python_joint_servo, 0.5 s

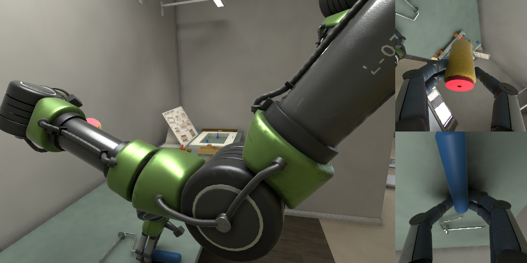R joints -26 21 57 -42 -86 -52, 591 -69 22, 28 1 -96, -1 100 0, 24, tips 0 -22 145, 12 19 147, -12 19 147. L joints -6 30 82 73 -55 144, 713 -43 386, 16 -80 -58, 64 -37 68, 42, tips 0 30 145, 12 -29 146, -12 -30 146. Torso joints 802. Base. Camera 274 435 507, 29 -93 -23, -96 -28 -4
right.servo_j([-0.460, 0.367, 0.989, -0.736, -1.495, -0.907])
right.gripper.move(0.024)
right.move_thumb(0.000, -0.022, 0.145)
right.move_index(0.012, 0.019, 0.147)
right.move_middle(-0.012, 0.019, 0.147)
left.servo_j([-0.110, 0.524, 1.429, 1.271, -0.963, 2.516])
left.gripper.move(0.042)
left.move_thumb(0.000, 0.030, 0.145)
left.move_index(0.012, -0.029, 0.146)
left.move_middle(-0.012, -0.030, 0.146)
torso.move(0.802)
base.move(0.000, 0.000, 0.000)

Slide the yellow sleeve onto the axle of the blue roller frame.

right.servo_j([-0.459, 0.334, 1.142, -0.734, -1.583, -0.987])
right.gripper.move(0.007)
right.move_thumb(0.000, 0.011, 0.128)
right.move_index(0.012, -0.007, 0.135)
right.move_middle(-0.012, -0.008, 0.135)
left.servo_j([-0.123, 0.508, 1.462, 1.252, -0.957, 2.540])
left.gripper.move(0.027)
left.move_thumb(0.000, -0.002, 0.133)
left.move_index(0.012, -0.002, 0.137)
left.move_middle(-0.012, -0.001, 0.135)
